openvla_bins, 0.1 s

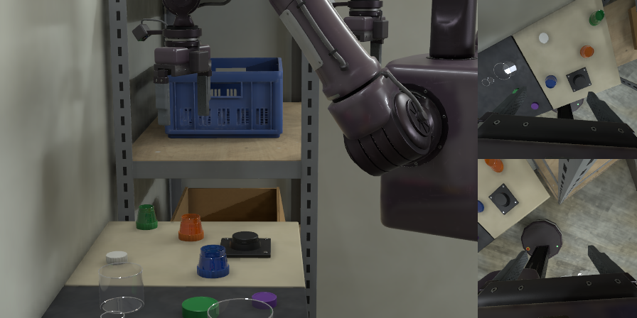R 253 -169 1594, 1 98 21, 53 -18 83, 110. L -99 -81 1410, 1 98 21, 53 -19 83, 110. Base. Camera 504, -1 -98 -21

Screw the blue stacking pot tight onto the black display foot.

128 128 128 128 128 128 255 130 134 127 128 128 128 185 128 128 128
